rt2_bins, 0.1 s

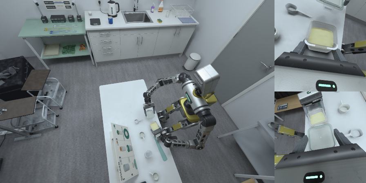R 403 -21 94, -10 76 -64, 99 13 0, 87. L 373 120 20, 22 -82 -53, -97 -26 0, 77. Base. Camera 736 392 1231, -19 -52 -83, -98 20 9

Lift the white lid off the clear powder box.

0 132 111 123 129 129 123 67 128 128 128 128 128 128 94 128 128 128
